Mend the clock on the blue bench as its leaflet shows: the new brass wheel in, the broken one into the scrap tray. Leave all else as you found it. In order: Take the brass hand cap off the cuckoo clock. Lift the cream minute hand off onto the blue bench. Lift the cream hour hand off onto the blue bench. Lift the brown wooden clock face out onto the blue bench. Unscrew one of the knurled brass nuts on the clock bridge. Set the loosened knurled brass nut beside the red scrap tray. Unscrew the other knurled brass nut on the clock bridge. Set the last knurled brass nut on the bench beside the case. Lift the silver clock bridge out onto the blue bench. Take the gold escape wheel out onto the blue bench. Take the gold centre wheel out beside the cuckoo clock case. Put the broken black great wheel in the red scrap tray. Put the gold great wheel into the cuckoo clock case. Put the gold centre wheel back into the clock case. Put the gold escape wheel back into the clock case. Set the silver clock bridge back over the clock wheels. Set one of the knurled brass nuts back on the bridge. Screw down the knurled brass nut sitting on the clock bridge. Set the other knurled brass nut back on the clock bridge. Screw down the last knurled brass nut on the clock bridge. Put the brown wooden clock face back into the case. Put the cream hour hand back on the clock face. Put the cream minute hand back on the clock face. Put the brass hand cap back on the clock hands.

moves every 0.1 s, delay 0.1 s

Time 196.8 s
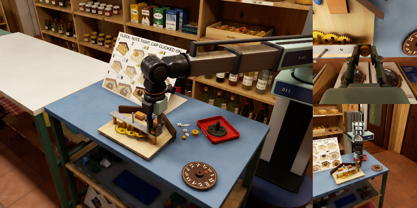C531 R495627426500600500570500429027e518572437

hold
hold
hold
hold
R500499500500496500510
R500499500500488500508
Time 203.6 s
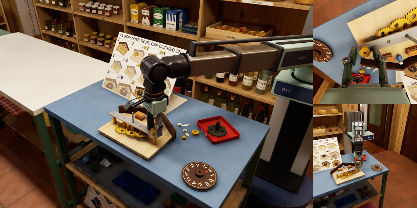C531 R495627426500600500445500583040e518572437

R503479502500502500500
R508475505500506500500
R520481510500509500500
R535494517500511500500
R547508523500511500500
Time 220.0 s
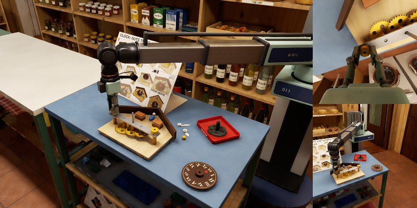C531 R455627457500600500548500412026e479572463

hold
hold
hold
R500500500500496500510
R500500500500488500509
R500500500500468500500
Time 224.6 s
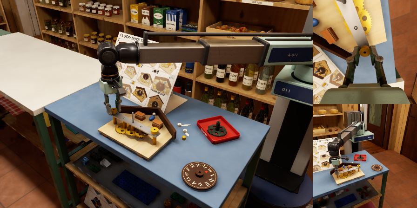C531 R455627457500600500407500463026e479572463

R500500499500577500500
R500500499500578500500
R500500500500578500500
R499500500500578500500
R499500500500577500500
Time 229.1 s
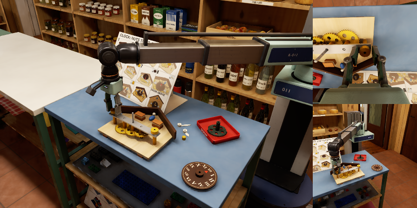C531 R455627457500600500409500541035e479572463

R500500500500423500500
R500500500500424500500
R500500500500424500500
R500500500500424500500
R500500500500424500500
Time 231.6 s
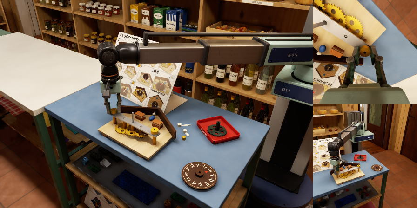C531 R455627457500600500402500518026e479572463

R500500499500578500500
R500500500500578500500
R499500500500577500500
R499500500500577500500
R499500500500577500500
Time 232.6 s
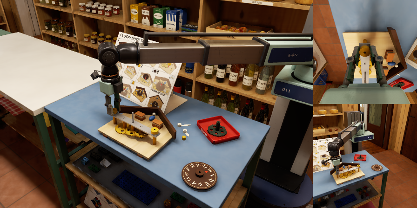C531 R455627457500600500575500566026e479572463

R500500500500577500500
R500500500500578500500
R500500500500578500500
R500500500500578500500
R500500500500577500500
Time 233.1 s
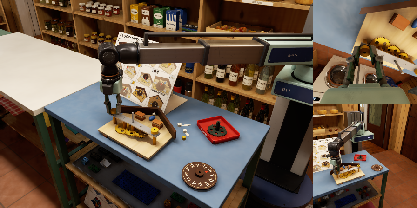C531 R455627457500600500592500460026e479572463

R500500500500573500500
R500500500500552500500
R500500500500529500500
hold
hold
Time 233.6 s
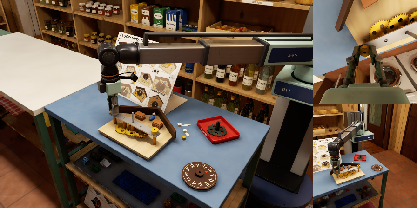C531 R455627457500600500547500412026e479572463

hold
hold
R500500500500495500510
R500500500500488500509
R500500500500468500500
R500500500500447500500
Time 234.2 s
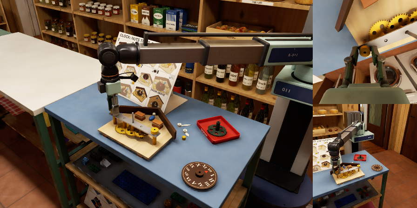C531 R455627457500600500553500415036e479572463

R500500500500432500500
R500500500500426500500
R500500500500425500500
R500500500500424500500
R500500500500424500500
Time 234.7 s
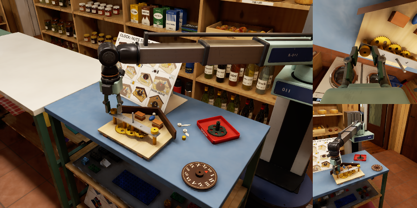C531 R455627457500600500600500496035e479572463

R500500500500424500500
R500500500500424500500
R500500500500424500500
R500500500500424500500
R500500500501423500500
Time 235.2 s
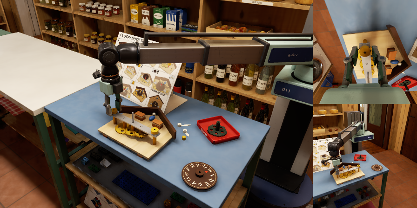C531 R455627457500600500548500588035e479572464

R500500500501423500500
R500500500500424500500
R500500500500424500500
R500500500500424500500
R500500500500424500500
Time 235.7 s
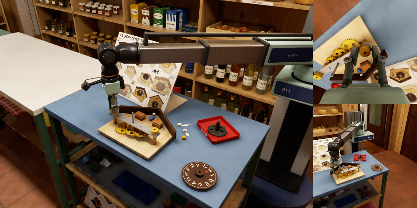C531 R455627457500600500453500588035e479572463

R500500500500424500500
R500500500500424500500
R500500500500423500500
R500500500500423500500
R500500500500423500500
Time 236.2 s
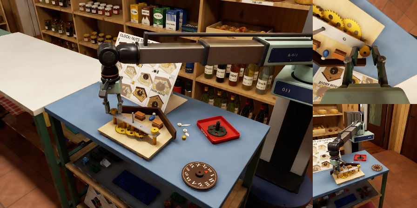C531 R455627457500600500400500497035e479572464

R500500500500424500500
R500500500500424500500
R500500500500424500500
R500500500500428500485
R500500500500448500500
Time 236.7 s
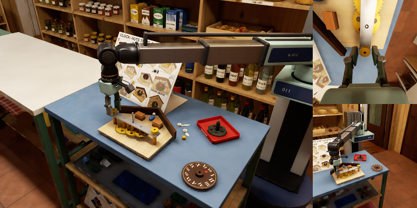C531 R455627457500600500468500405035e479572463

hold
hold
R500500500500497500500
hold
R500500500500500500492
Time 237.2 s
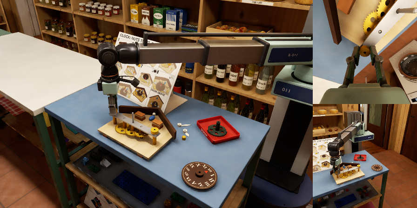C531 R455627457500600500502500400026e479572463

hold
hold
R500500500500525500500
R500500500500549500500
R500500500500568500500
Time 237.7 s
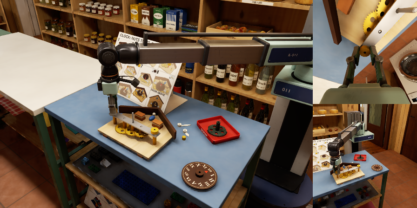C531 R455627457500600500488500401026e479572463

R500500500500574501500
R500500500500576500500
R500500500500577500500
R500500500500577500500
R500500500500577500500
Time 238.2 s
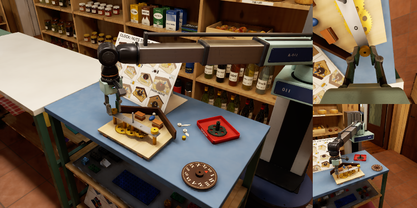C531 R455627457500600500412500452026e479572463

R500500500500577500500
R500500500500577500500
R500500500500577500500
R500500500500577500500
R500500500500577500500
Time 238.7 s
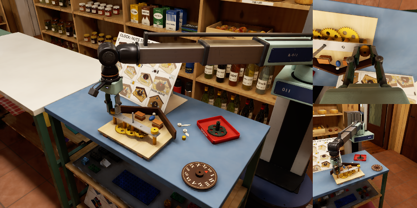C531 R455627457500600500425500567026e479572464

R500500500500577500500
R500500500500577500500
R500500500500577500500
R500500500500577500500
R500500500500577500500
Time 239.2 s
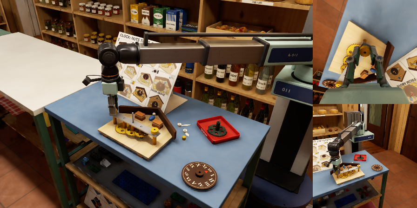C531 R455627457500600500527500596026e479572463

R500500500500577500500
R500500500500576500500
R500500500500576500500
R500500500500573500500
R500500500500553500500
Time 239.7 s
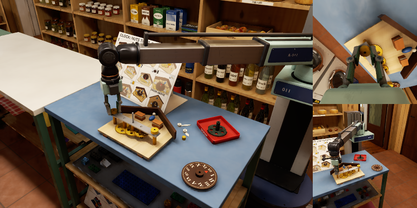C531 R455627457500600500595500530026e479572463

hold
hold
hold
hold
R500500500500502500500
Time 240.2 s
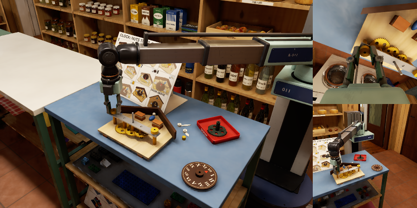C531 R455627457500600500599500485026e479572463

hold
hold
R500500500500502500514
hold
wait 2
R500500500500500500500
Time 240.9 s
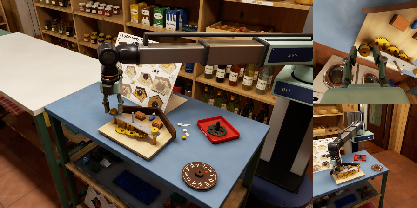C531 R455627457500600500599500484041e479572463

hold
R500495500
R500488500
R502479497500501500497
R508473493
R518472484500502500500
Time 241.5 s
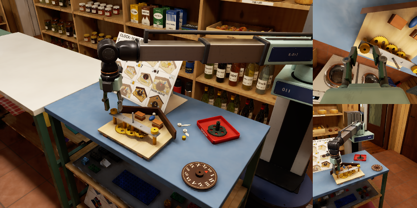C531 R456622456500600500599500483038e480567463

R532475474500503500500
R542481464500503500500
R549486460500503500500
R551491457500503500500
R551495457
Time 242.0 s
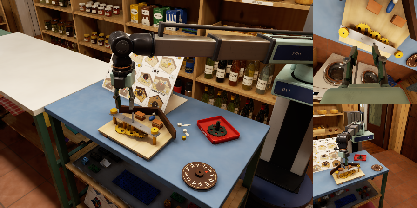C531 R472614442500600500598500479037e496560450

R551498457500502500500
R552501457500502499500
R552505457
R551509457499502499500
R551513457499502500500
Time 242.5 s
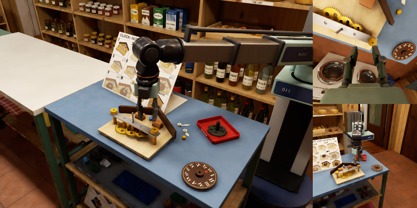C531 R494615424500600500597500476037e516561435

R550516458500502500500
R550519458500502500500
R549522459
R548525460500502500500
R547527461500502500500
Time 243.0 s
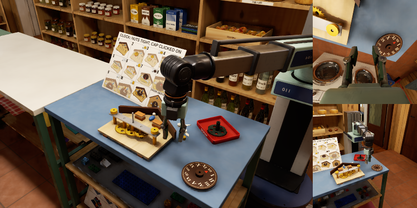C531 R515623407500600501596500474038e535569420

R545529462499502500500
R541532466499503499500
R533531473
R522527482500503500500
R512519490500502500500
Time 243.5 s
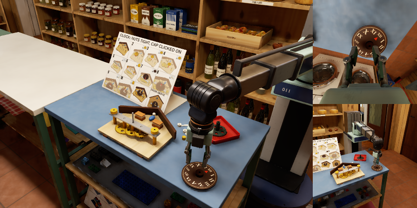C531 R530635393500600500595500470038e549579409

R505510495
hold
hold
hold
R500506501
R500511501
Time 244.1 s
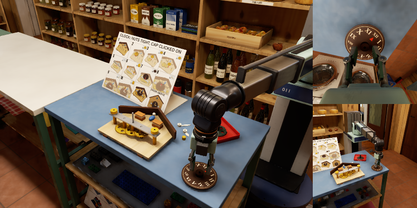C531 R532638392500600500595500469038e551582408

R500513501
R500511500
R500507500
hold
hold
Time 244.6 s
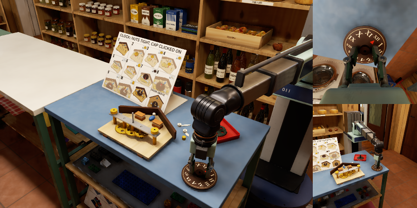C531 R532642392500600500595500469038e551585408

R500500500500500500481
hold
hold
hold
hold
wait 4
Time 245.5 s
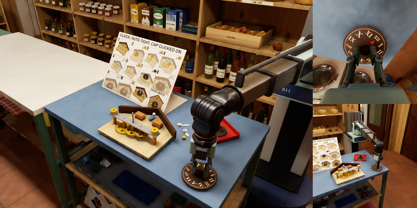C531 R532642392500600500595500469025e551586408

hold
R500501500500500500492
hold
hold
R500493500
R498484501500499500500
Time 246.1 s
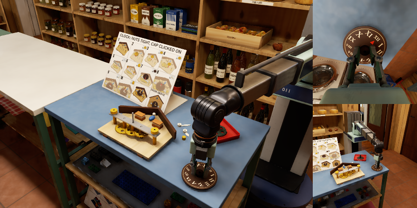C531 R532642392500600500595500469024e551585408

R489471509500495500500
R479463519500490500500
R468460528500489500500
R461462534500490500500
R457465537500491500500
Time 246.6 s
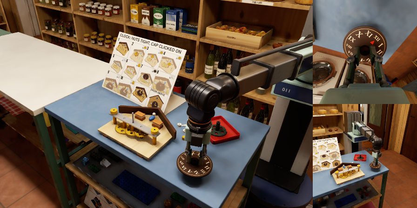C531 R526631397500600500597500477024e546576413

R455468539500492500500
R455471540500493500500
R454473540500493500500
R454475541501493500500
R453477542501493500500
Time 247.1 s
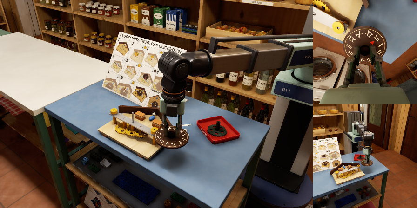C531 R505617415500600500599500490024e525562429

R452479542500493500500
R451481543500492500500
R451485543500491500500
R452490542500490501500
R460500535500489501500
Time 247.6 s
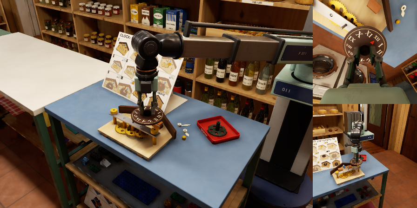C531 R485609433501600500600499501024e506556444

R470509527501489501500
R482515515501492500500
R491516507
R497511502
hold
